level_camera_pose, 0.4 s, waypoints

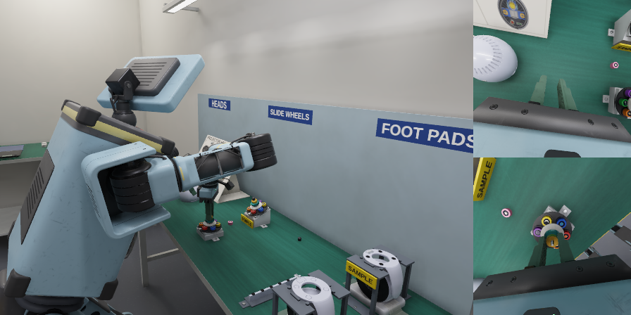R -98 498 1075, 0 100 1, -17 1 -99, 23. L -195 484 1296, 45 87 21, 43 0 -90, 23. Base. Camera 578, 0 24 97, 100 -1 0
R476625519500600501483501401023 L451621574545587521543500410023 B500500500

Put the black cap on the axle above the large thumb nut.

R476625519500600500447500415038 L451621574546586521543500410023 B500501500
